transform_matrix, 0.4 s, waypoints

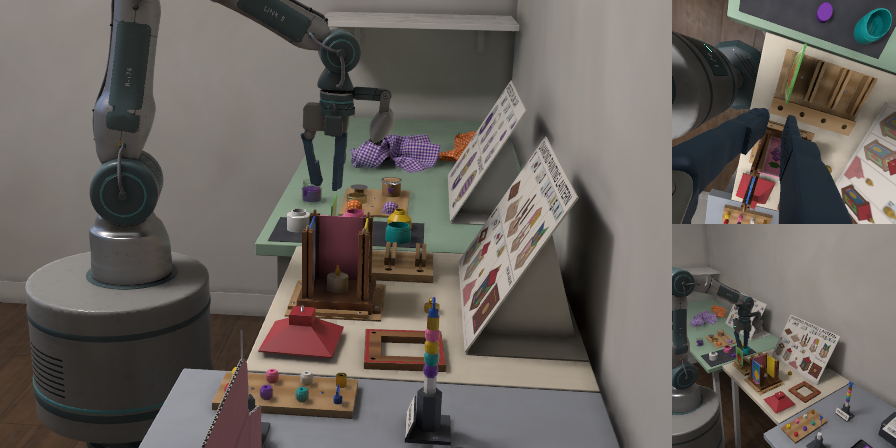R 320 -254 172, -3 2 -100, 62 -78 -3, 20. Base. Camera -904 -1454 637, 68 66 -30, 70 -71 1
matrix: 0.782 0.623 -0.029 0.320 0.624 -0.781 0.018 -0.254 -0.012 -0.032 -0.999 0.172; gripper: 0.020
base: 0.000 0.000 0.000

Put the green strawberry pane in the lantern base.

matrix: 0.782 0.623 -0.021 0.372 0.624 -0.781 0.035 -0.221 0.006 -0.041 -0.999 0.154
